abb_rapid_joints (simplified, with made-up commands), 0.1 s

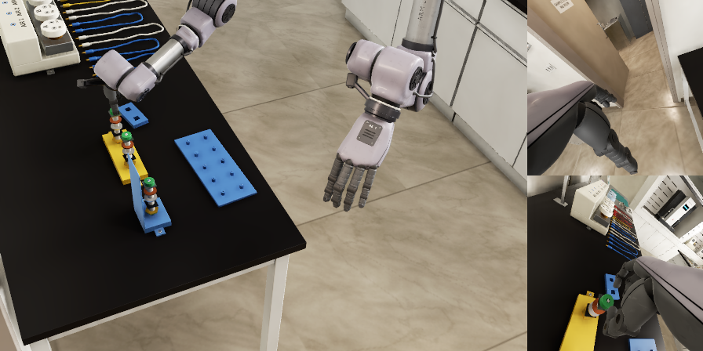R joints 9 11 69 -16 -104 134, 348 -449 146, 0 0 -100, -75 -66 0, 20, tips 15 22 108, 23 71 110, 5 44 74, -11 40 66, -27 38 59. L joints 13 7 122 7 -98 4, 494 296 420, 0 0 -100, -100 0 0, 96, tips 15 12 123, 26 -105 124, 5 -106 125, -16 -106 122, -40 -102 103. Torso joints 718. Base. Camera 1338 602 1285, -62 -36 -70, -55 84 5
T_ROB_R: MoveAbsJ [8.6,10.5,68.6,-15.7,-103.8,134.2], v10, fine, tool0;
T_ROB_R: g_MoveTo 20.2;
T_ROB_R: Set_thumb [15.2,22.2,108.4];
T_ROB_R: Set_index [23.1,71.1,109.8];
T_ROB_R: Set_middle [5.0,43.7,74.1];
T_ROB_R: Set_ring [-11.3,40.2,66.0];
T_ROB_R: Set_little [-27.1,37.6,59.2];
T_ROB_L: MoveAbsJ [13.3,7.2,122.2,6.7,-98.2,3.9], v10, fine, tool0;
T_ROB_L: g_MoveTo 96.0;
T_ROB_L: Set_thumb [15.0,12.0,123.1];
T_ROB_L: Set_index [25.9,-105.4,124.4];
T_ROB_L: Set_middle [5.0,-106.2,125.3];
T_ROB_L: Set_ring [-16.1,-106.3,121.7];
T_ROB_L: Set_little [-39.7,-102.0,103.2];
Set_torso [717.6];
Set_base [0.0,0.0,0.0];

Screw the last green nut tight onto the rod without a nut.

T_ROB_R: MoveAbsJ [7.1,12.0,78.5,-15.0,-112.1,131.7], v400, fine, tool0;
T_ROB_R: g_MoveTo 20.8;
T_ROB_R: Set_thumb [15.3,22.1,108.4];
T_ROB_R: Set_index [22.7,71.2,109.0];
T_ROB_R: Set_middle [5.0,43.7,74.2];
T_ROB_R: Set_ring [-11.5,40.2,65.4];
T_ROB_R: Set_little [-27.4,37.7,58.8];
Set_base [0.1,-0.1,0.0];
